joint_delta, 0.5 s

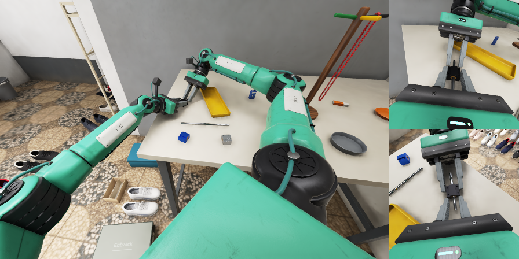R joints 77 76 -72 77 -51 93 -88, 557 -511 20, 0 69 -72, 100 1 1, 24. L joints 77 -23 -83 51 -70 27 -40, 556 -468 22, 1 -94 -33, -100 0 -1, 33. Torso joints 407. Camera 110 -65 403, 49 -54 -69, -74 -67 0

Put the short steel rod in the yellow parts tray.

R500500500499501502500476 L500500500500500501501467
